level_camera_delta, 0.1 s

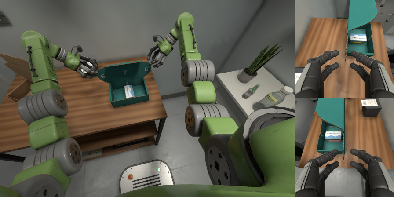R 26 482 588, -60 79 -15, -25 -1 97, 30, tips 18 -23 147, 18 22 147, -18 23 147, -18 -23 147. L -306 482 509, 59 79 19, 29 1 -96, 30, tips 18 23 146, 18 -23 146, -18 -23 146, -18 23 147. Base. Head -12 56. Camera 1473, 0 83 55, 100 0 0

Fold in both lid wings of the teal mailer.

R488517496502509500491t500505500i500495500m500495500r500505500 L511517506501505501491t500495500i500505500m500504500r500495500 B500500500
